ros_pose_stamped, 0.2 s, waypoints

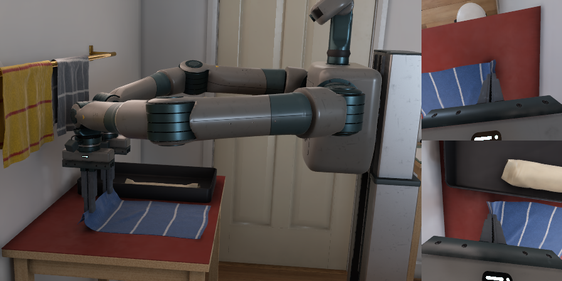R 719 73 54, 1 0 -100, -100 0 -1, 2. L 720 226 52, 0 0 -100, 100 0 0, 2. Base. Camera 275 1408 539, 10 -97 -23, -99 -11 3
right_pose: {position: {x: 0.7190, y: 0.0732, z: 0.0537}, orientation: {x: -0.707, y: 0.707, z: -0.003, w: 0.003}}
right_gripper: {position: 0.0022}
left_pose: {position: {x: 0.7201, y: 0.2255, z: 0.0523}, orientation: {x: 0.707, y: 0.708, z: 0.001, w: 0.000}}
left_gripper: {position: 0.0022}
base: {forward: 0.0000, left: 0.0000, turn_left: 0.000}

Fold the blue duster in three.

right_pose: {position: {x: 0.6751, y: 0.0675, z: 0.0767}, orientation: {x: -0.707, y: 0.707, z: -0.001, w: -0.001}}
right_gripper: {position: 0.0027}
left_pose: {position: {x: 0.6757, y: 0.2209, z: 0.0759}, orientation: {x: 0.708, y: 0.706, z: 0.004, w: 0.004}}
left_gripper: {position: 0.0031}
base: {forward: 0.0001, left: 0.0006, turn_left: 0.000}
